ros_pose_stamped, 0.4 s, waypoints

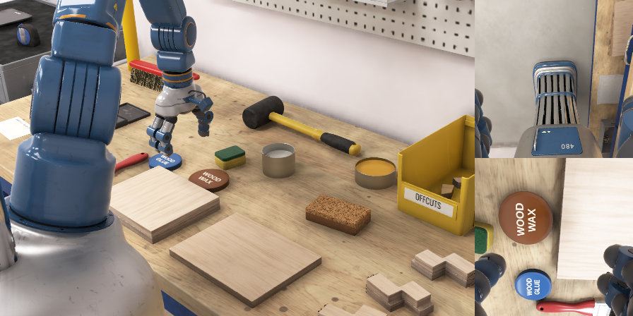R 265 -525 1024, 0 1 -100, 0 100 1, 83, tips 0 -54 116, 15 52 117, -15 52 117. L 516 -7 1237, 0 0 -100, 0 -100 0, 115, tips 0 72 116, 15 -71 117, -15 -71 117. Camera -808 265 1656, 67 -58 -46, -68 -73 -6
right_pose: {position: {x: 0.2653, y: -0.5254, z: 1.0237}, orientation: {x: 0.000, y: -1.000, z: -0.006, w: 0.001}}
right_gripper: {position: 0.0832}
right_thumb: {thumb_x: 0.0000, thumb_y: -0.0536, thumb_z: 0.1159}
right_index: {index_x: 0.0152, index_y: 0.0522, index_z: 0.1174}
right_middle: {middle_x: -0.0153, middle_y: 0.0522, middle_z: 0.1174}
left_pose: {position: {x: 0.5162, y: -0.0074, z: 1.2373}, orientation: {x: 1.000, y: 0.000, z: 0.001, w: 0.000}}
left_gripper: {position: 0.1146}
left_thumb: {thumb_x: 0.0000, thumb_y: 0.0720, thumb_z: 0.1156}
left_index: {index_x: 0.0152, index_y: -0.0707, index_z: 0.1173}
left_middle: {middle_x: -0.0152, middle_y: -0.0707, middle_z: 0.1173}

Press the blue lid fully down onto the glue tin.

right_pose: {position: {x: 0.3846, y: -0.5602, z: 0.9686}, orientation: {x: 0.000, y: -1.000, z: -0.006, w: 0.001}}
right_gripper: {position: 0.0848}
right_thumb: {thumb_x: 0.0000, thumb_y: -0.0546, thumb_z: 0.1157}
right_index: {index_x: 0.0153, index_y: 0.0529, index_z: 0.1167}
right_middle: {middle_x: -0.0153, middle_y: 0.0529, middle_z: 0.1167}
left_pose: {position: {x: 0.5167, y: -0.0071, z: 1.2373}, orientation: {x: 1.000, y: 0.000, z: 0.000, w: 0.000}}
